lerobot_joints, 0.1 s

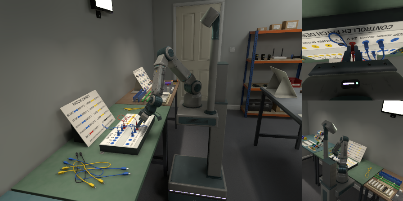R joints -41 39 27 113 -83 47 129, 410 415 79, 59 1 -81, 0 100 1, 11. Torso joints 521. Base. Camera 36 1477 639, 24 -92 -32, -97 -23 -5
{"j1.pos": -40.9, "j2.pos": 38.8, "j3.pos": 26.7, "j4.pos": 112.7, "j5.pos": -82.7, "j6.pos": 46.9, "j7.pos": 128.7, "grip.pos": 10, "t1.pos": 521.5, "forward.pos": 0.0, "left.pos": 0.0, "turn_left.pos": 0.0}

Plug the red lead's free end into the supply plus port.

{"j1.pos": -41.2, "j2.pos": 39.7, "j3.pos": 26.3, "j4.pos": 112.7, "j5.pos": -83.4, "j6.pos": 46.6, "j7.pos": 129.4, "grip.pos": 0, "t1.pos": 521.3, "forward.pos": 0.0, "left.pos": 0.0, "turn_left.pos": 0.0}
